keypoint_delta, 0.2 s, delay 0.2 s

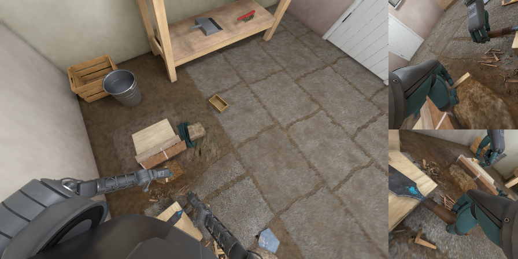R -15 1085 -138, 5 100 -5, -71 7 70, 24, tips 15 24 125, 22 63 126, 4 63 125, -13 64 121. L -202 1005 46, -1 99 17, -99 1 -12, 2, tips 18 -34 106, 18 -57 108, 7 -45 63, -10 -43 55. Base. Camera 1155, 0 93 36, 100 0 0

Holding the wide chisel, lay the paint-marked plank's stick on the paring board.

R500500500489500511511498490t501514497i499493498m500497499r500498500 L527494405513500504504500495t500495498i501507496m500500500r500501501 B500500500
